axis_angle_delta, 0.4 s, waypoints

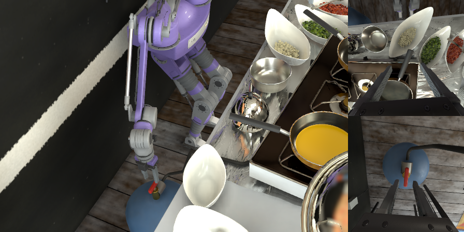R 149 -751 605, 1 0 -100, 100 0 1, 38. L 545 -46 1083, 0 0 -100, 0 100 0, 80. Camera 847 -1561 2022, -39 58 -72, 88 46 -11

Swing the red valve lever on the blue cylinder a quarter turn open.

right position: 0.0 0.0 -5.4; rotation: -0.05 0.06 -1.00 0.2; gripper: 2.8
left position: 0.0 0.0 0.0
